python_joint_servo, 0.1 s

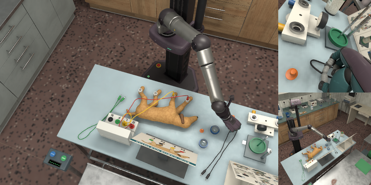R joints -68 73 -11 51 57 34 -62, 306 674 23, -10 0 -99, 0 100 0, 0, tips 18 38 106, 19 51 108, 7 44 65, -9 41 58, -21 40 52. Torso joints 705. Camera 1026 688 1547, -32 -35 -88, -64 77 -7
arm.servo_j([-1.188, 1.275, -0.190, 0.898, 0.989, 0.593, -1.091])
arm.gripper.move(0.000)
arm.move_thumb(0.018, 0.038, 0.106)
arm.move_index(0.019, 0.051, 0.108)
arm.move_middle(0.007, 0.044, 0.065)
arm.move_ring(-0.009, 0.041, 0.058)
arm.move_little(-0.021, 0.040, 0.052)
torso.move(0.705)

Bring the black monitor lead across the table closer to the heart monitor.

arm.servo_j([-1.189, 1.264, -0.196, 0.900, 0.982, 0.603, -1.081])
arm.move_thumb(0.018, 0.043, 0.103)
arm.move_index(0.020, 0.046, 0.105)
arm.move_middle(0.007, 0.045, 0.063)
arm.move_ring(-0.010, 0.041, 0.056)
